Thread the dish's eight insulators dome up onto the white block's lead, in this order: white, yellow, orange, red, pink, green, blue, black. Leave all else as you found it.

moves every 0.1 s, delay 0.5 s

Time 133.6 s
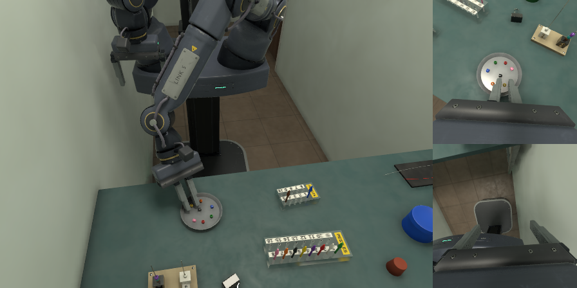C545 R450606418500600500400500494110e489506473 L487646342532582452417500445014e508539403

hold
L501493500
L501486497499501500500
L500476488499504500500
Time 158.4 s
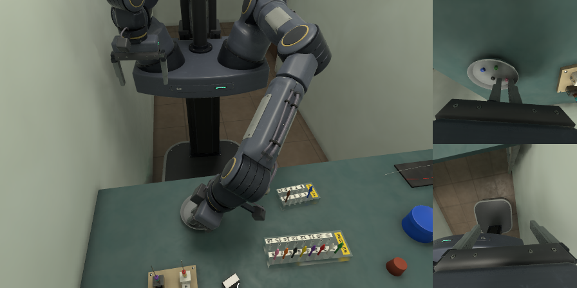C545 R450606418500600500400500494110e489506473 L487646335453587517466500406014e549567390

hold
L499493500
L499487499498501498500
L499483497494503494500
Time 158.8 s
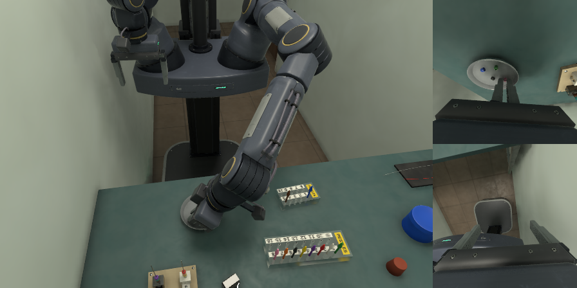C545 R450605418500600500400500494110e489506473 L487646335453587517466500406007e549567390

L499484497491505490500
L499485495489507488500
L499486493488507487500
L500486492488507486500
L500486491487507486500
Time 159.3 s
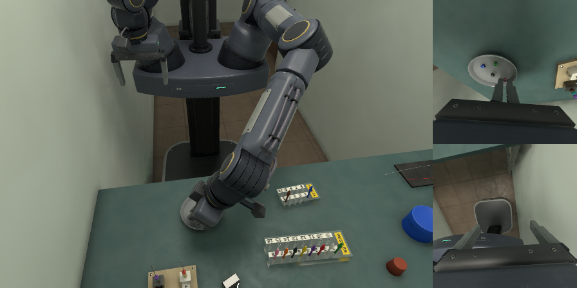C545 R450605418500600500400500494110e489506473 L487643335455588515465499406007e549565390

L499487490487507487500
L499487489487507487500
L499488489488507486500
L499488489488507486500
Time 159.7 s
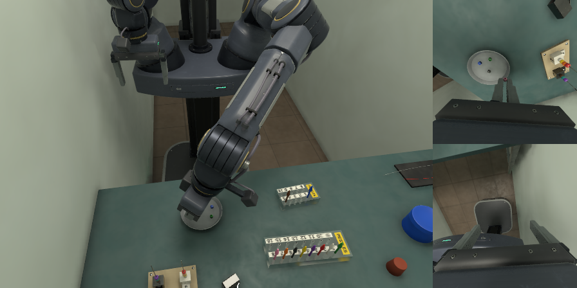C545 R450606418500600500400500494110e489506473 L487637332473596503455490411007e544555392

L499489488488507487500
L500489487488507487500
L500489487487507486500
L500489488487508486500
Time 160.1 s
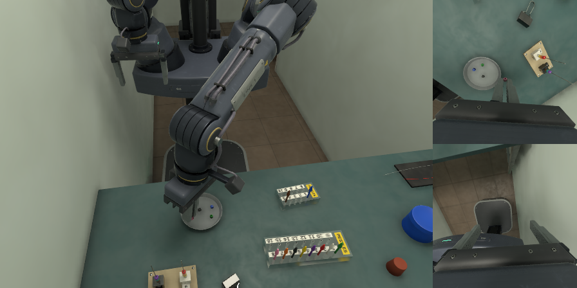C545 R450606418500600500400500494110e489506473 L487632327492599487444484419007e536546394

L499490487487508487500
L500490486488507487500e482500504
L499491486488507486500e482502504
L500491486487507486500
